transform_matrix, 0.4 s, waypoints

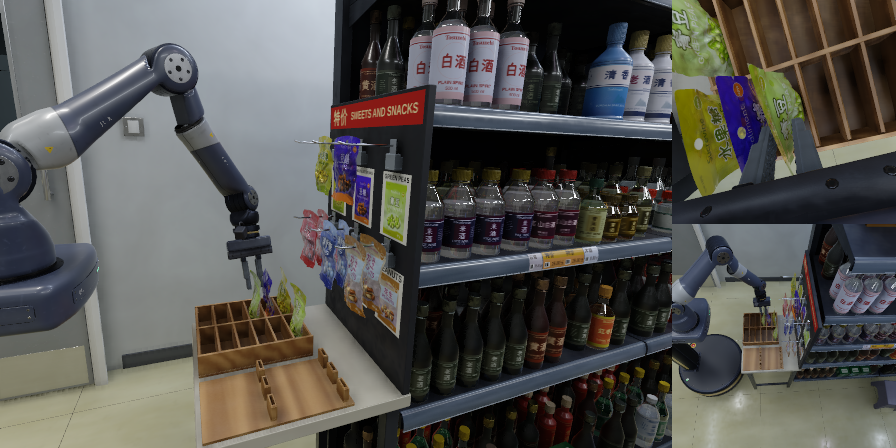R 511 139 834, 9 -28 -96, -100 -1 -9, 19. Camera 370 -758 1203, 37 90 -22, 93 -37 3
matrix: -0.013 -0.996 0.086 0.511 -0.960 -0.011 -0.281 0.139 0.280 -0.086 -0.956 0.834; gripper: 0.019

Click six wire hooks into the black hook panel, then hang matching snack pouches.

matrix: -0.013 -0.996 0.086 0.510 -0.959 -0.012 -0.282 0.137 0.282 -0.086 -0.956 0.832; gripper: 0.000
